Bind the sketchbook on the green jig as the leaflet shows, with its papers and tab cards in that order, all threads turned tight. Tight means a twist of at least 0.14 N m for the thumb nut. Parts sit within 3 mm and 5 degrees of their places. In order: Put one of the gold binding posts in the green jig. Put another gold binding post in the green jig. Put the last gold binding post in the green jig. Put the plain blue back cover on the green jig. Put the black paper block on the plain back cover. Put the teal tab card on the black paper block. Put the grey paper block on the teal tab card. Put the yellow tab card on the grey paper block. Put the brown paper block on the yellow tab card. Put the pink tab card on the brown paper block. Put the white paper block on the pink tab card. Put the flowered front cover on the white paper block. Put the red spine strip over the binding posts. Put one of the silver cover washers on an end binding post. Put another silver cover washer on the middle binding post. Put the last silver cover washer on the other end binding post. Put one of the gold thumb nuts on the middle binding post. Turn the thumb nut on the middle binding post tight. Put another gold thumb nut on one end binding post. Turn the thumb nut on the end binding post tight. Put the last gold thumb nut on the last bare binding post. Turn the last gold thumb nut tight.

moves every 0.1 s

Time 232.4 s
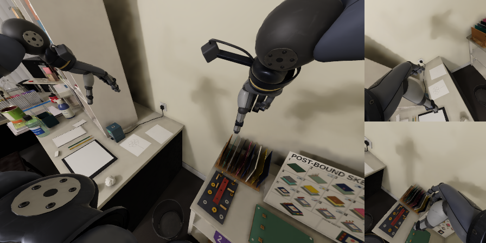C540 R541552319500600500548500588057t515497624i515596625m506543574r490540566l479539560e572479233 L422556361500600500452500412096t515512623i521394624m504394625r487393622l472396602e374535276

R506522499500501500500t500511498i500487492e517510513
R508532499500503500500t500511492i500487487e521514519
R510539499501504500500t500513483i501488483e524519525
R512544499501505500500t500510485i501490489e525524528
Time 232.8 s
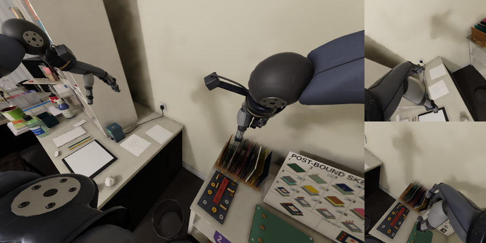C540 R544567319500600501552499585033t516513613i516579610m506543574r490540566l479539560e580485241 L422556361500600500452500412096t515512623i521394624m504394625r487393622l472396602e374535275

R512546498501507499500t501511489i502490495e525530531
R511546498501507499500t501511496i501490499e524535532
R511546498501507499500t501510499i501488500e524539532
R511546498501508499500t501510500i500495500e519539530
